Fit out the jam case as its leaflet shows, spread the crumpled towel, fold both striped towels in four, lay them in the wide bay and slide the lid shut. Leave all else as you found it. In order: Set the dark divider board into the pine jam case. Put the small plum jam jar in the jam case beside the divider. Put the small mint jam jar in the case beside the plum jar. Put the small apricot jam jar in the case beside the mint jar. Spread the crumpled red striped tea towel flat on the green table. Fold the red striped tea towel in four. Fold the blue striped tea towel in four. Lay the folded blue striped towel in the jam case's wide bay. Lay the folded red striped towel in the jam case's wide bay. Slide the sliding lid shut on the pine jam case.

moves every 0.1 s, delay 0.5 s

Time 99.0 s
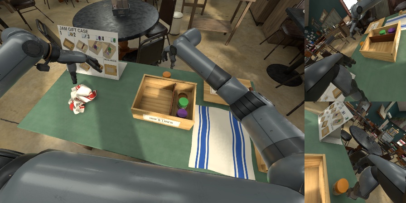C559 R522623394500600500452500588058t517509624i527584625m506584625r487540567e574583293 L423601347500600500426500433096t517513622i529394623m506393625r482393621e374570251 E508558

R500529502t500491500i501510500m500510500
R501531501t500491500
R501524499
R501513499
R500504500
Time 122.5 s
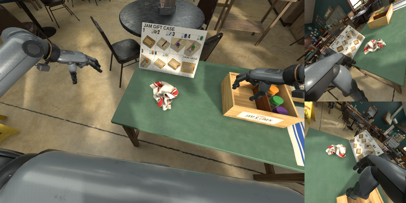C559 R594601325500600500446500584057t517510624i527583625m506584625r487541567e622572219 L423601348500600500426500433096t517512622i529395624m506394625r487460568e374570251 E508558

R455528538501480501500t500504499i500496499m500496499r500500499 L559527528501505500500t500498498i499512500m500512500
R456527538501480500500t500502500i500499500m500499500 L559527528501505500500t500492499i499512500m500512500
R456527538501480500500 L559527528501504499500t500490500i500505500m500505500
R456528538501480500500 L559527528501504499500t500489500i500505500m500505500
R456528537500480500500m500501500 L559527528501505500500t500488500m500503500
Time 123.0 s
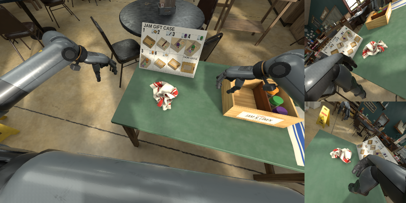C559 R579611338501600499427501569029t517524624i526570625m506569625r487541567e621576238 L444611357499600499422499437066t517496626i527414625m506413625r487460567e379573268 E508558

R456528537501480500500 L559527527501505500500t500489500
R459529536501480500500 L557527527501504500500t500494499i500505499m500504499r500500499
R465530530501483500500 L550529523501504500500t500499500i500501500m500501500r500500499
R478532518501491500500 L535533516t500496499i500502499m500502499
R490532508 L519536508501501499500t501486497i500505499m500506498r500500498
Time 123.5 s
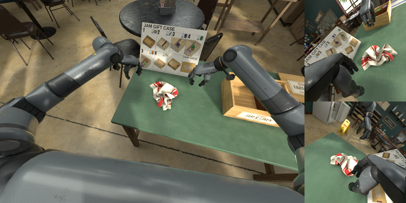C559 R556626358501600500407501537025t517526624i525568625m506567625r487541566e605585268 L474626373500600499417499444044t517488624i526427625m506427625r487460567e400586291 E508558

R498528501 L508531502t500498500i500499500m500499500r500500501
R500520499 L502522499i500497501r500500501
R500510499500500500500 L500512499
R500503500
L500500500
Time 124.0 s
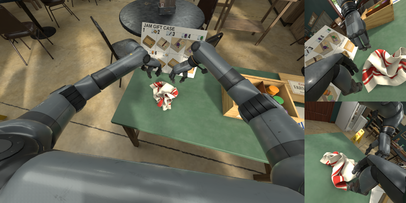C559 R536643375501600500400501507026t517525624i525568625m506568625r487541566e578583290 L501642385499600499413498450031t517478623i525431624m506431624r487460566e427589304 E508558

hold
hold
hold
hold
R499504500 L500504500
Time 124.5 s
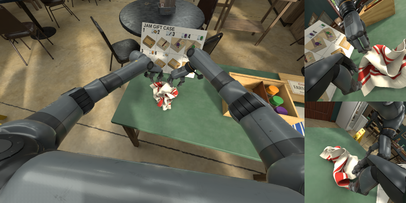C559 R536652375501600500400501507026t517525624i525568625m506568625r487541566e573584292 L503652386500600500413500450029t517476623i526430625m506430624r487460567e431592304 E508558

R498513500 L499514500
R497522501 L500522500
R498525501 L500525500
R499522501 L500522500
R500514500 L499514500
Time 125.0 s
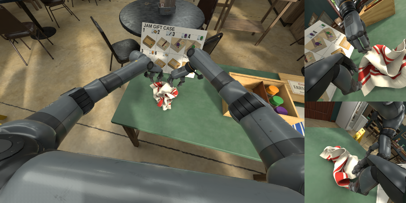C559 R536652375501600500400501507026t517525624i525568625m506568625r487541566e573584292 L503652386500600500413500450029t517476623i526430625m506430624r487460567e431592304 E508558

R500507499 L500506500
R502506499i500503501 L500506500
R502505500
hold
Ri500504501 Lm500500501
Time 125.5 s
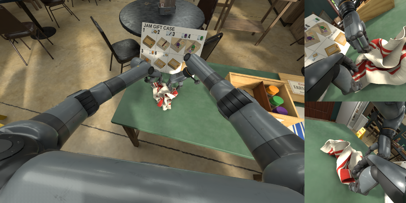C559 R535662376500600500400500507025t517525624i525566624m506568625r487541566e564583295 L503662386500600500413500450029t517476623i526430625m506430624r487460567e435594303 E508558

Li500498500
hold
Rt500505500i500498501m500496500 Lt500496500i500504500m500504500
Rt500506500i500497501m500495500 Lt500495500i500504500m500505500
Rt500506500i500496500m500495500
Rt500506500i499494500m500495500 Lt500496500i500504500m500505500
Rt500505500i499494500m500495500 Lt500496500i500504500m500505500
Rt500505500i500499500m500495500 Lt500496500i500504500
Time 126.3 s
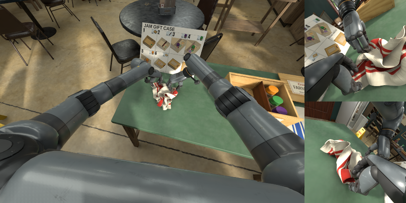C559 R535662377500600500400500507025t517525624i525567624m506568625r487541566e562582297 L503663387500600500413500450030t517477623i526431624m506431624r487460567e436594304 E508558

Rt500506500m500494500 Lt500495500i500505500m500505500
R503505500t500506500m500494500 Lt500495500m500505500
Rt500506500m500494500 Lt501494500i500505500m500505500
R502506500t500507499m500494499 Lt501494500i500505500m500505500
Rt500508499m500494499 L498505501t501494500i500505500m500505500
